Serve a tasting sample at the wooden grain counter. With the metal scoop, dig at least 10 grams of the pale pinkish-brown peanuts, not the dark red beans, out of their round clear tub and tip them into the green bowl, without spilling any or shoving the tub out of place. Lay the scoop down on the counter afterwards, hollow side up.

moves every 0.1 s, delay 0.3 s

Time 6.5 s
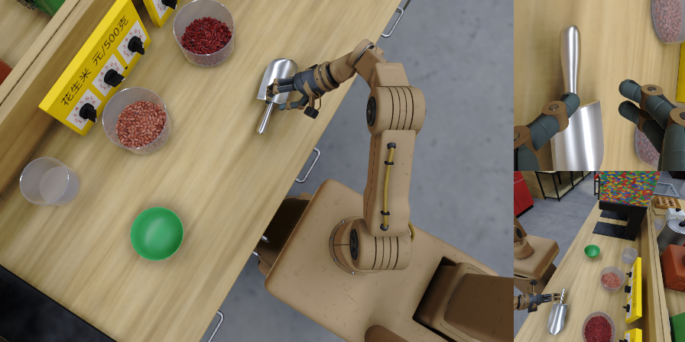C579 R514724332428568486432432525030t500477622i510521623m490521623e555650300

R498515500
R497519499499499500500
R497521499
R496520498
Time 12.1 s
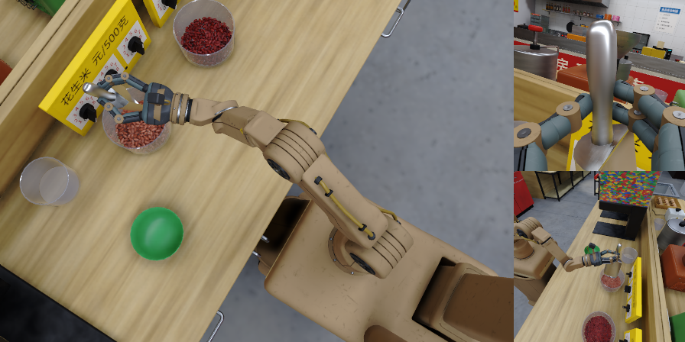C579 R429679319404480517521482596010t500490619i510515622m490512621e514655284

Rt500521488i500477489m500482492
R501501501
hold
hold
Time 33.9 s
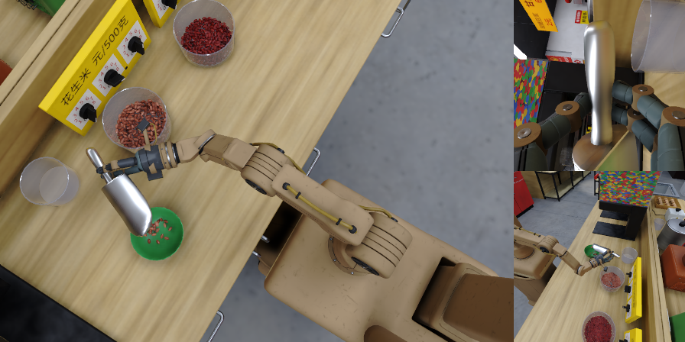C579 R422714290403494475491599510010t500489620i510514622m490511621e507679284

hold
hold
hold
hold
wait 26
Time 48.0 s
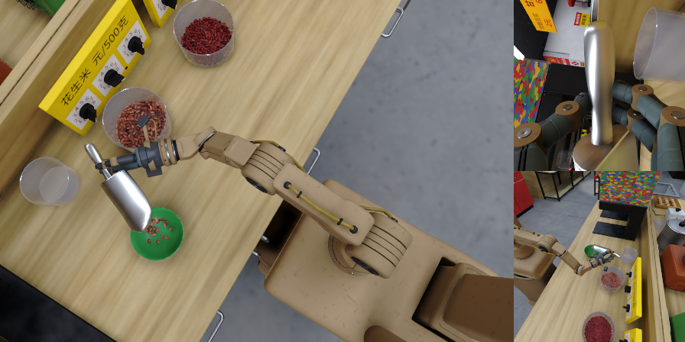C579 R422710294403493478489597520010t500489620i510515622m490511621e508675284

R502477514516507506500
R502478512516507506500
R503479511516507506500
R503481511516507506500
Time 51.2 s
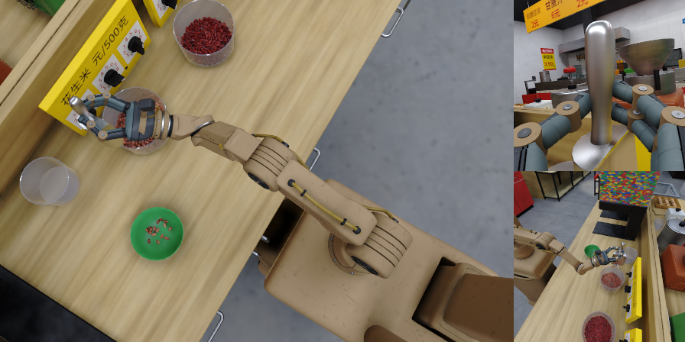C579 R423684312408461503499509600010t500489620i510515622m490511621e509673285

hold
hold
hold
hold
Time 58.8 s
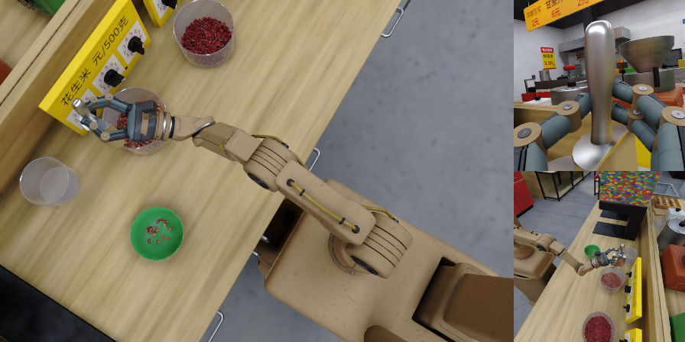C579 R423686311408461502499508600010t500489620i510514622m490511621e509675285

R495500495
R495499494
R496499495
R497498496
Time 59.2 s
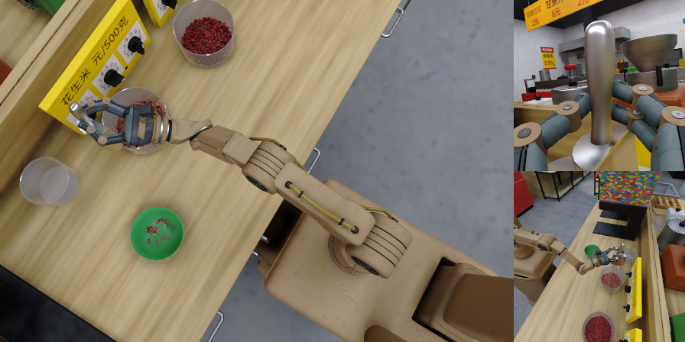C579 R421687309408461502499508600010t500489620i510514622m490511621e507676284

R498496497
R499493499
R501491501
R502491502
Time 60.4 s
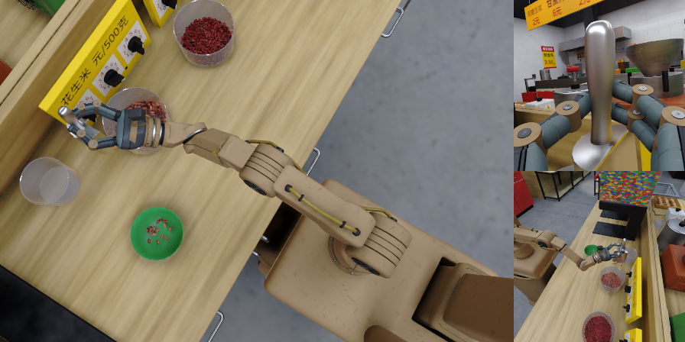C579 R419682307407463501499504600010t500489620i510514622m490511621e508672283

R500502499517498493500
R498506495517498494500
R497510492516498494500
R497513490516498493500
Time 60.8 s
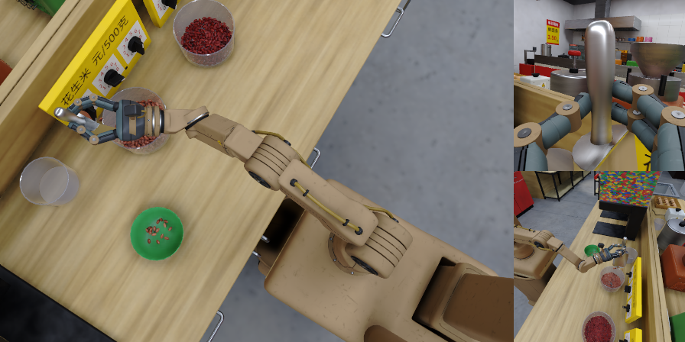C579 R419682308404472492497484599010t500489620i510514622m490511621e509670285

R497514490516498493500
R497515490516498493500
R498516491516499493500
R499515493514499494500
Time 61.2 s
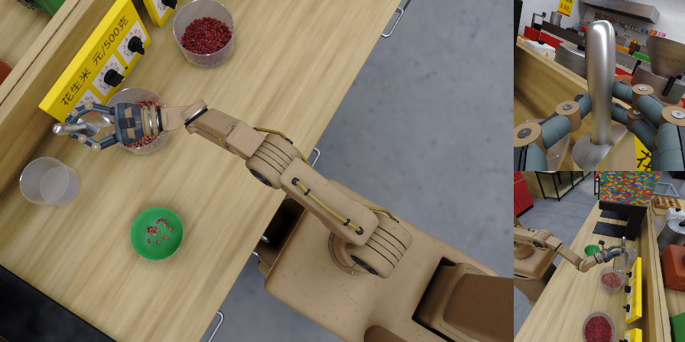C579 R417686304402485484491460591010t500489620i510514622m490511621e510669285

R499512495511498496500
R500507498506499498500
R501502500502500499500
hold
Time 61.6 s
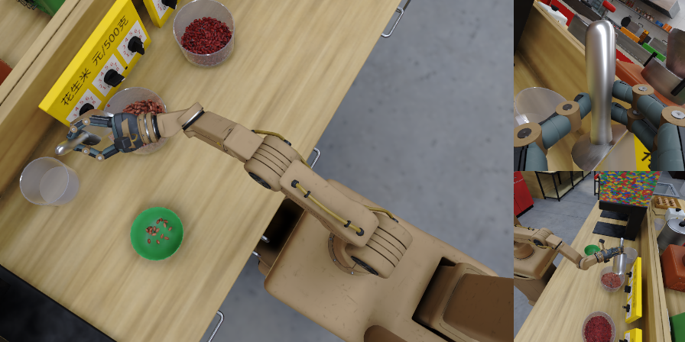C579 R416693300402500480484442580010t500489620i510514622m490511621e509668284

hold
hold
hold
hold
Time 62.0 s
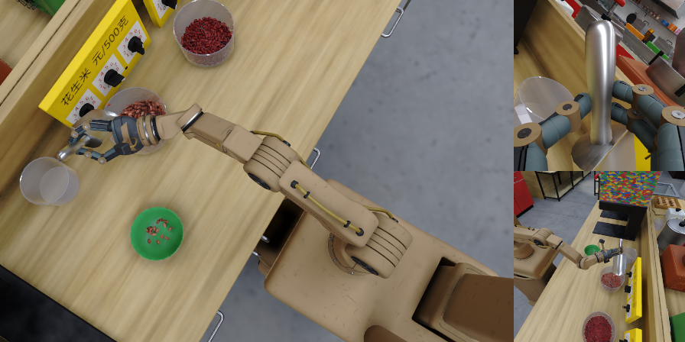C579 R416695299402503480482438576010t500489620i510514622m490511621e509668284

hold
hold
hold
hold
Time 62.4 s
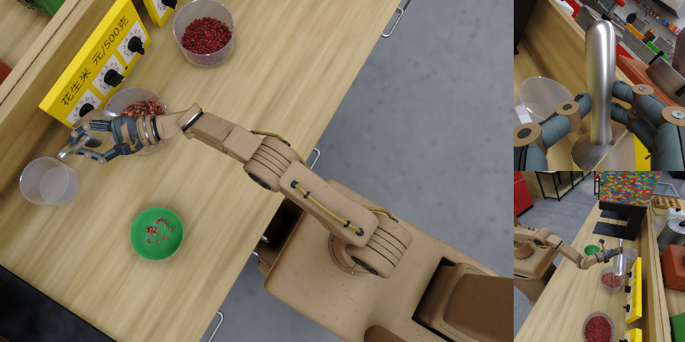C579 R416695299402503480482438576010t500489620i510514622m490511621e509668284

hold
hold
hold
hold
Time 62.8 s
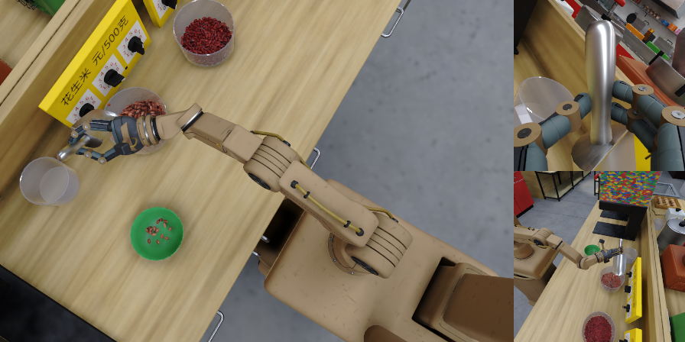C579 R416695299402503480482438576010t500489620i510514622m490511621e509668284

hold
hold
hold
hold
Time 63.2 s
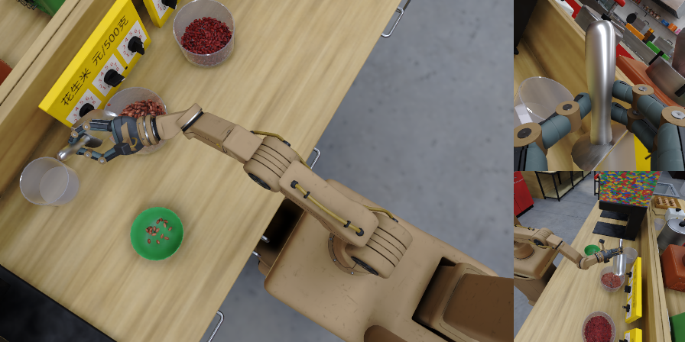C579 R416695299402503480482438576010t500489620i510514622m490511621e509668284

hold
hold
hold
R502495504496501503500
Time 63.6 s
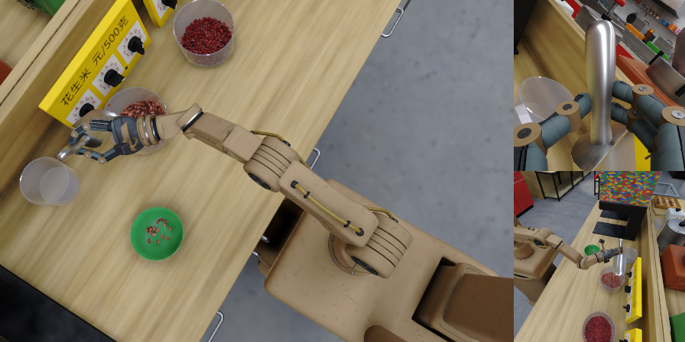C579 R416695299402503480482438576010t500489620i510514622m490511621e509668284

R505489508492502506500
R507487511489502508500
R508486513487502509500
R509486514486503510500
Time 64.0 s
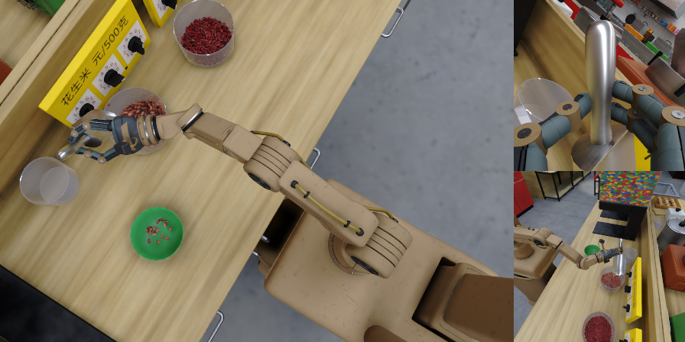C579 R416695300402500480484439578010t500489620i510514622m490511621e509668284

R510487514485503510500
R510488515485503510500
R510490515485503510500
R511492515485503511500
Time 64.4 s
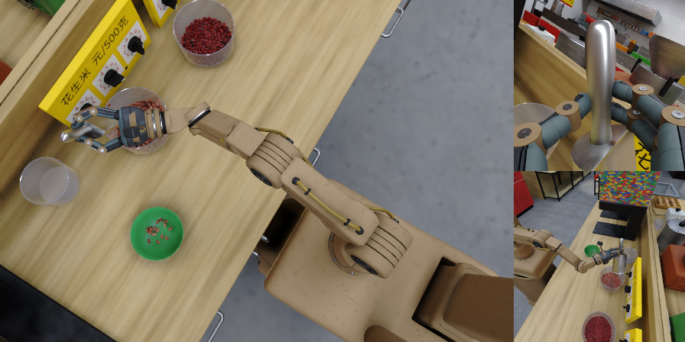C579 R419688305402484485494453588010t500489620i510514622m490511621e510669286

R512493515485503511500
R512495515485503510500
R512498515486503510500
R512501514486503510500
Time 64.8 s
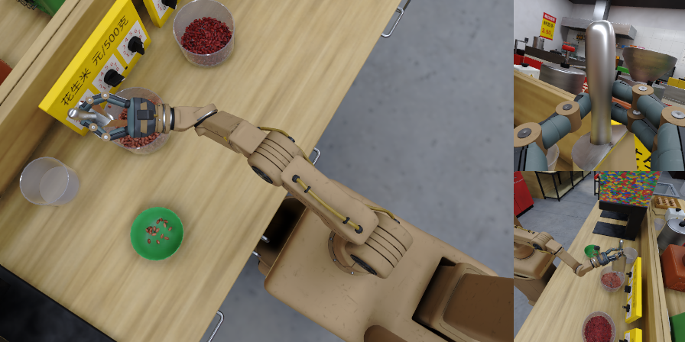C579 R424684311406467495504475597010t500489620i510514622m490511621e511671287

R512503514485503510500
R512505514485503510500
R512506514485503511500
R512508513485503511500
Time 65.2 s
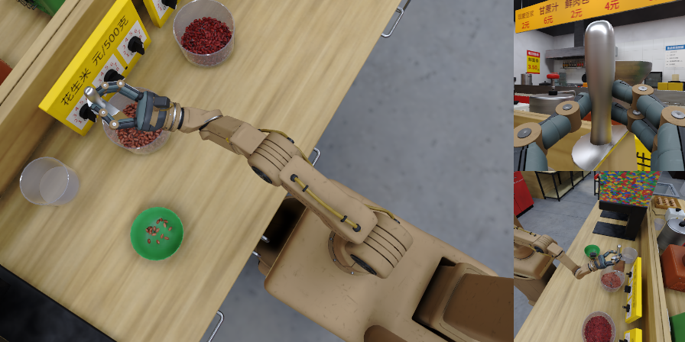C579 R429682318412453508510497599010t500489620i510514622m490511621e510675287

R511510512485503510500
R511511511486503510500
R511511510486503509500
R509510509487502508500
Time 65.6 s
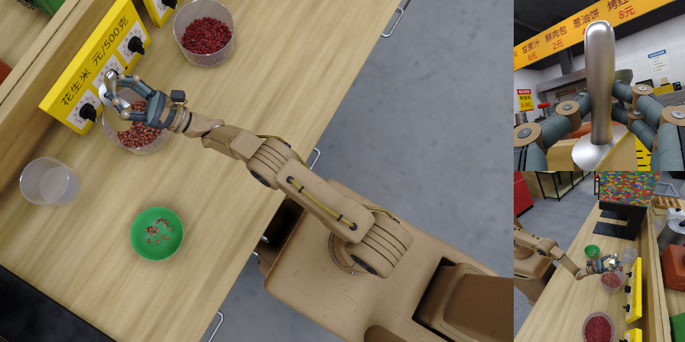C579 R435685324422443523513522597010t500489620i510514622m490511621e510681287

R507509507490502507500
R505505504494502504500
hold
hold
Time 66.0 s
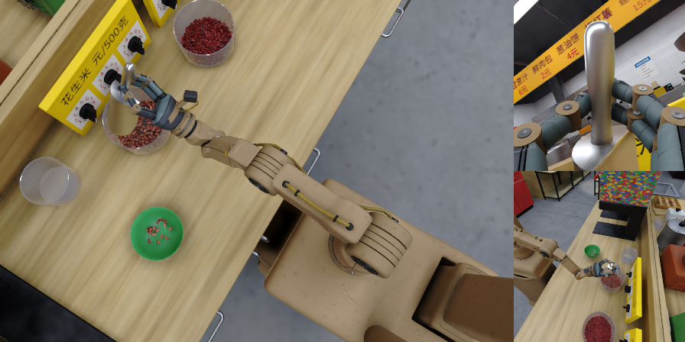C579 R439690328431439538512543590010t500489620i510514622m490511621e509687285

R500500501
hold
R500500501500500501500
hold
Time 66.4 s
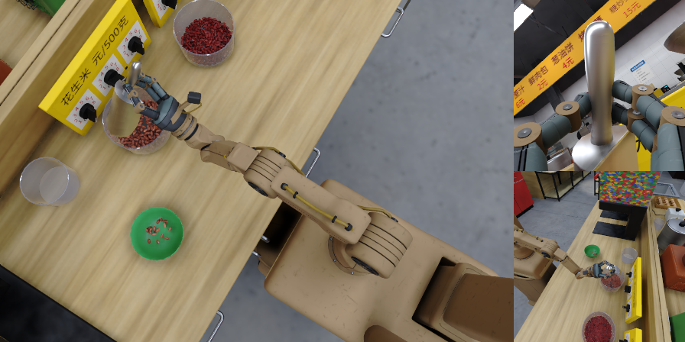C579 R440691329434438543512548587010t500489620i510514622m490511621e508688284

hold
hold
hold
hold
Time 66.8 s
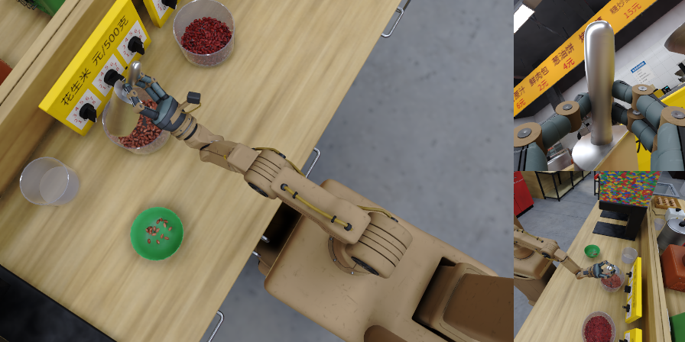C579 R440692329434438543511548587010t500489620i510514622m490511621e508689284

Ri500476487
hold
hold
hold
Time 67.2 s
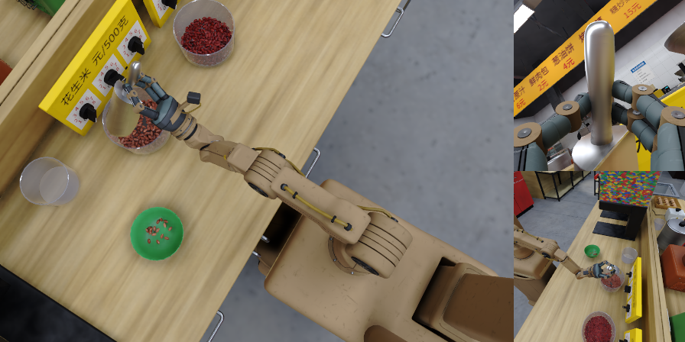C579 R440692329434438543511548587010t500489620i510514622m490511621e508689284

hold
hold
hold
hold
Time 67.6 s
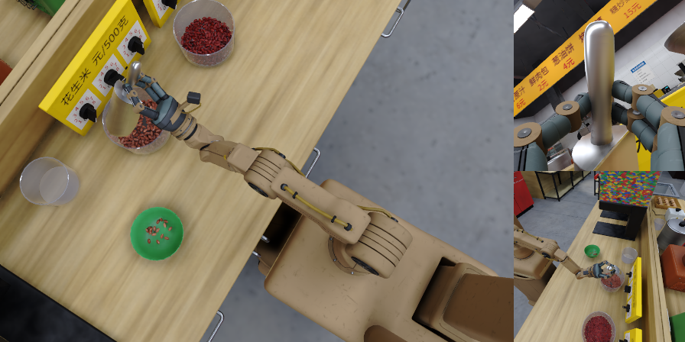C579 R440692329434438543511548587010t500489620i510514622m490511621e508689284

hold
hold
hold
hold
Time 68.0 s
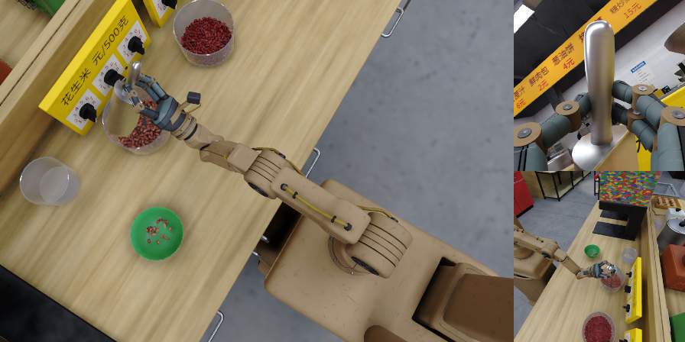C579 R440692329434438543511548587010t500489620i510514622m490511621e508689284

R501501500
R500502500
R497502498
R495500496
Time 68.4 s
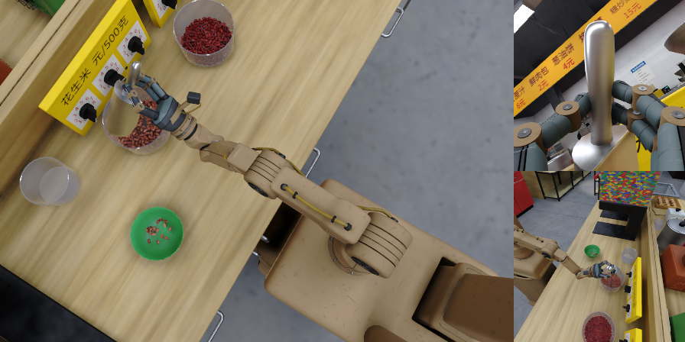C579 R440692329434438543511548587010t500489620i510514622m490511621e508689284

R492500494
R490500492
R489500491
R490500492
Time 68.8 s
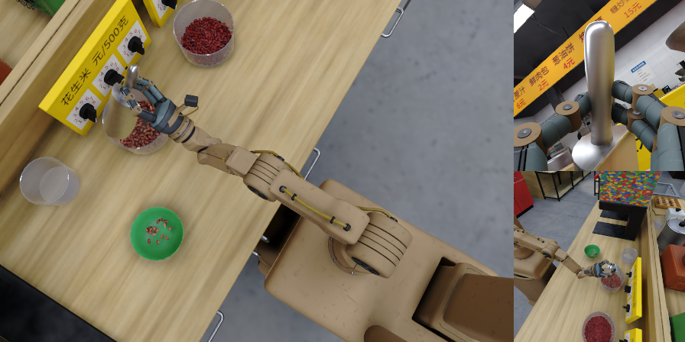C579 R438692327434438543511548587010t500489620i510514622m490511621e508691282

R492500494
R495500496
R498500498
hold
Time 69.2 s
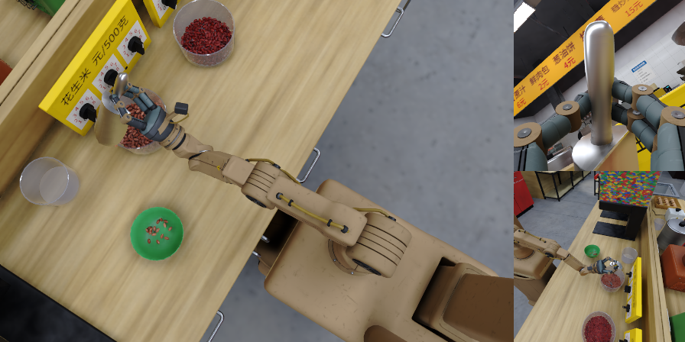C579 R433693324434438543511548587010t500489620i510514622m490511621e507695278

R500500501
hold
hold
R499493499502501497500
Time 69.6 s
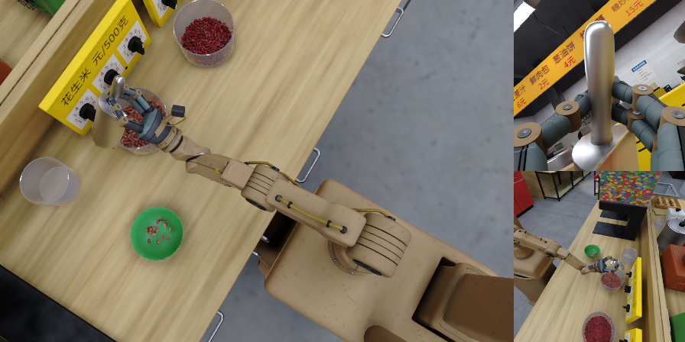C579 R432693323434438543511548587010t500489620i510514622m490511621e507696278

R499486498504502493500
R500483499507504490500
R502483501509505488500
R504486503509505487500
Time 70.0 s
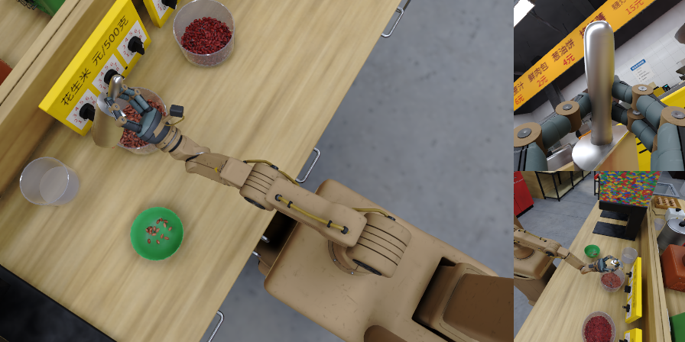C579 R432690322432440542515544588010t500489620i510514622m490511621e505689279

R505491505509505487500
R503499504509504488500
R499508502508503489500
R496517500505502492500
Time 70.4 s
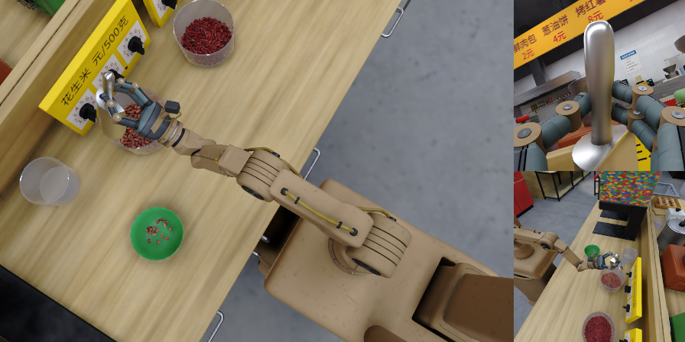C579 R433685323424449540530528591010t500489620i510514622m490511621e506674281

R494523498503501495500
R495524498502500497500
R498522499
R501518501
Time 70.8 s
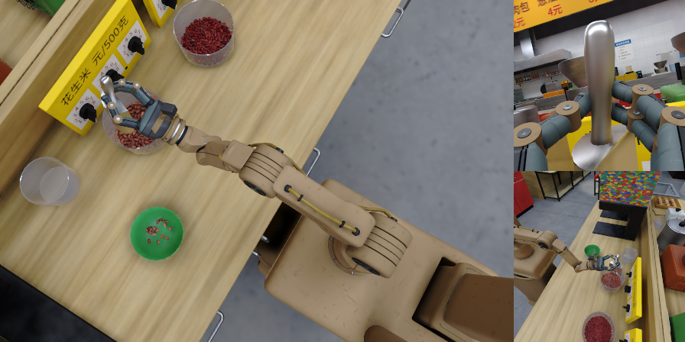C579 R431690323419456539535516592010t500489620i510514622m490511621e507674282

R504514503499500500500
R508509505499499501500
R510506506
R511504507499499500500
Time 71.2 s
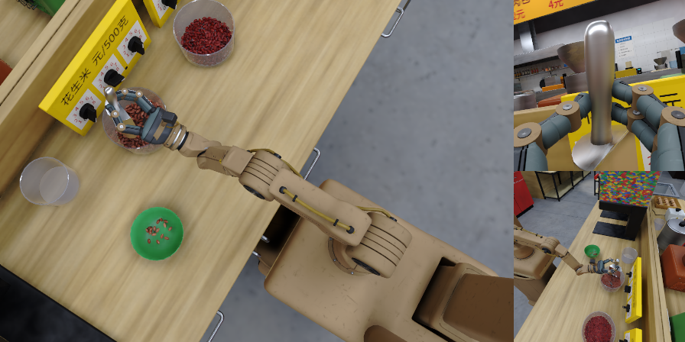C579 R431700322418456538535514592010t500489620i510514622m490511621e507684282

R511503507
R511502507500499500500
R511502507501499499500
R510502507
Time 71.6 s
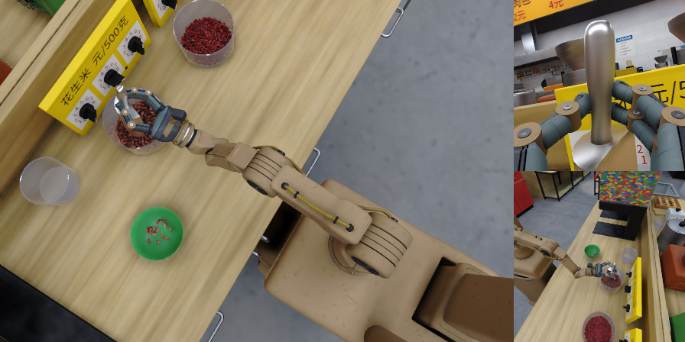C579 R435702325418457537534516593010t500489620i510514622m490511621e508685284

R510501507501499499500
R509501506501499498500
R507500506501499497500
R503499504503498496500
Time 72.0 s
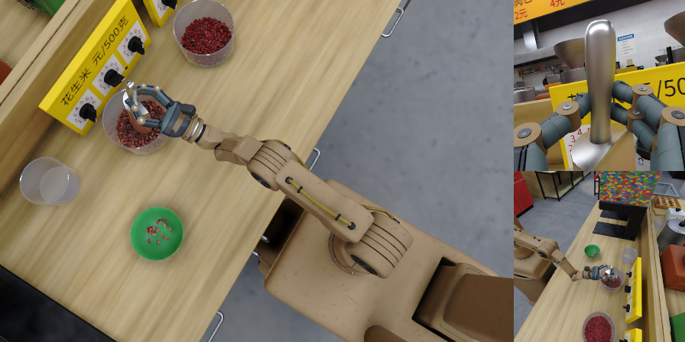C579 R440703327417457535532514594010t500489620i510514622m490511621e511684288

R500497502504497495500
R494495498506496492500
R488494494508494488500
R485494491509493487500
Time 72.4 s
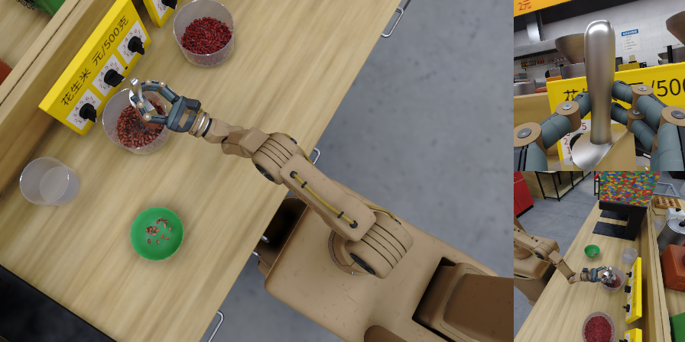C579 R441703328414460532531509595010t500489620i510514622m490511621e512682290

R484495490510493487500
R484496488511493487500
R485497487511493487500
R486498486511493487500
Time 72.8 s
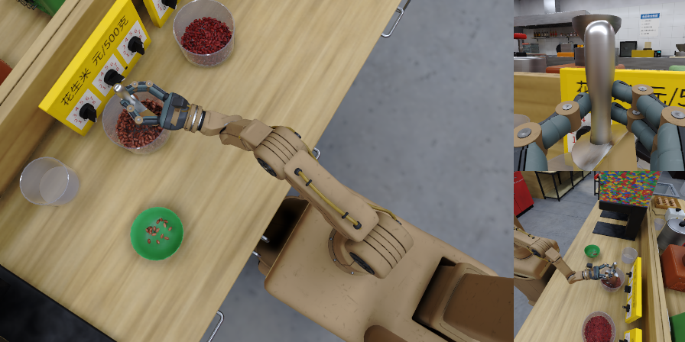C579 R434700325405475518521491597010t500489620i510514622m490511621e513674290

R486499486512493487500
R487499486512493487500
R489499485512492488500
R491500485513492488500
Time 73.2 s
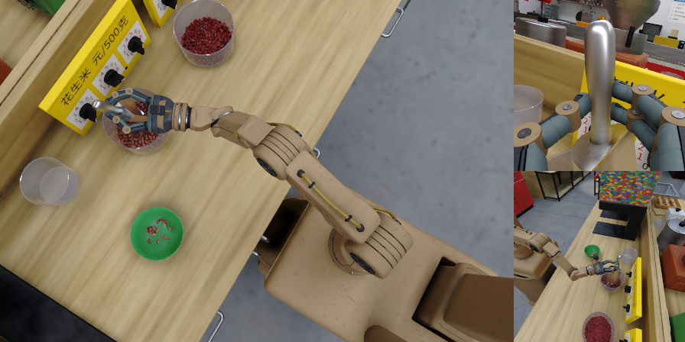C579 R427700318400493505507471595010t500489620i510514622m490511621e513668289

R492501486514493489500
R493501486513493489500
R494502485513493489500
R495502486514494489500
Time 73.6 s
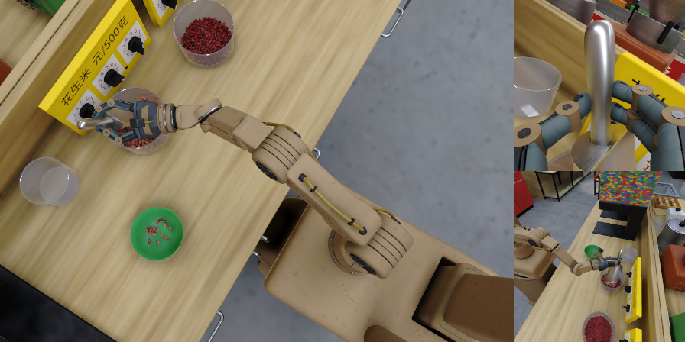C579 R423701312401509496492455589010t500489620i510514622m490511621e512665287

R494503486515495489500
R494504486515496490500
R494504486515497490500
R495505487515498490500
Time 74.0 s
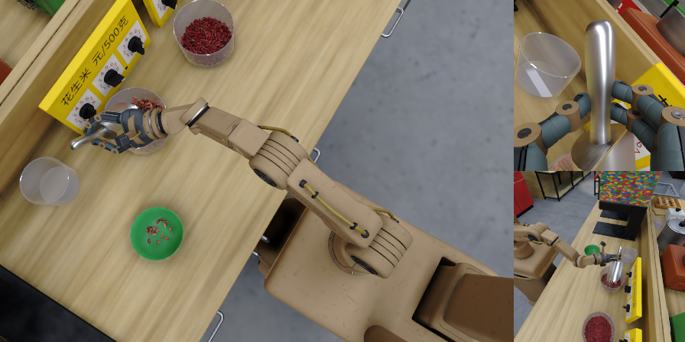C579 R420702305404527490475441577010t500488621i510514622m490511621e511661284

R497506487515498490500
R500506486514497491500
R502505483511496493500
R507503475507495495500
